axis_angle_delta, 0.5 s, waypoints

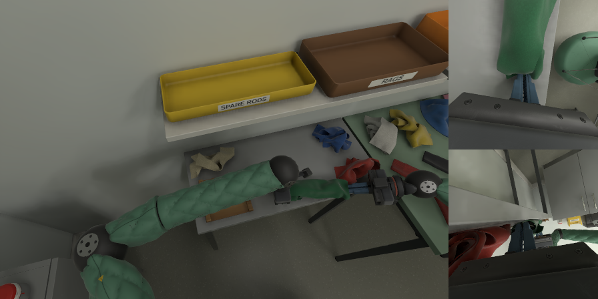R 596 -262 18, 28 85 -45, -95 32 0, 4. L 632 -14 16, 0 -14 -99, -99 17 -3, 4. Base. Camera 417 211 748, 52 -9 -85, -21 -98 -3

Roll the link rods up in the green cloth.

right position: 0.3 0.6 -0.1; rotation: 0.52 -0.44 0.73 0.7; gripper: 0.7
left gripper: 0.7
base: 0.0 0.0 0.0
